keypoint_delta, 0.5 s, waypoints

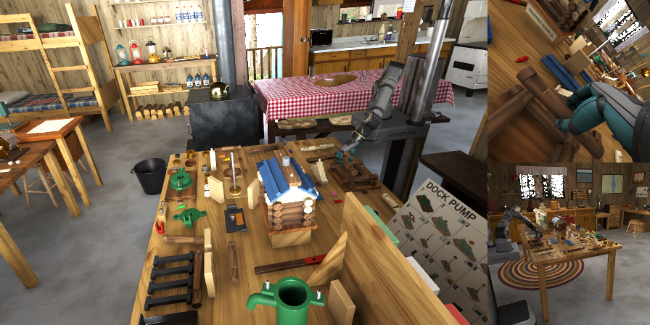R 433 649 1093, 0 100 0, -99 0 -12, 22, tips 13 21 105, 18 55 105, 4 55 106. Base. Camera 1545, -3 49 87, 100 6 0

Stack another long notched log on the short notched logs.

R499512499485500500514500502t501516495i499491498m500493498 B500500500
